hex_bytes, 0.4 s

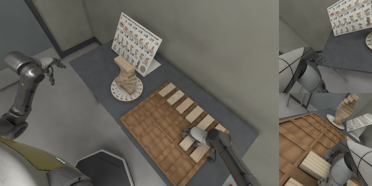R 291 831 189, 0 100 -1, -66 0 75, 45, tips 14 20 134, 25 81 135, 7 81 135, -11 44 69. L -457 638 505, 0 100 -1, -11 -1 -99, 104, tips 9 10 133, 25 -112 135, 6 -113 135, -11 -113 131. Base. Camera 1587, 0 86 52, 100 -1 0

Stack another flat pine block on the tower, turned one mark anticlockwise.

7E1ACE5118008089D4B7880081F7F67FA7D57F67FB7D07F18008017DE800800800800800800000800800800800800800800800800800800800800800800
